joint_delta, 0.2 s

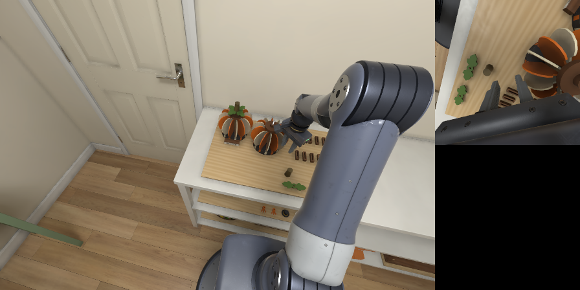R joints 2 42 83 0 54 44, 542 -14 970, 1 0 -100, 72 69 1, 33. Torso joints 570. Base. Camera 15 170 1588, 60 14 -79, 22 -97 0

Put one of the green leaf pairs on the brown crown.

R535485597497418647500 B500500500
